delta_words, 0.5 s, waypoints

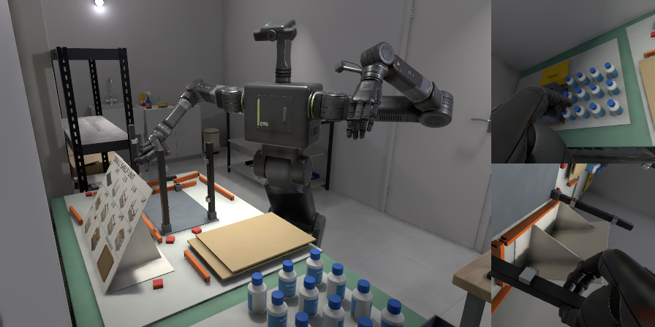R -461 404 1336, -73 34 -60, 64 1 -77, 15, tips 16 32 124, 24 63 125, 6 62 125, -9 41 57, -20 38 54. L 312 191 917, 0 100 0, 51 0 86, 96, tips 15 12 123, 21 -106 124, 4 -106 125, -13 -107 122, -28 -104 102. Base. Camera 598, 0 30 95, 100 0 0

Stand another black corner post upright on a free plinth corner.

R down 8 tipaway 0 close 15t500513496i499494498m500493497r500500500l501500500 L right 0 B500500500
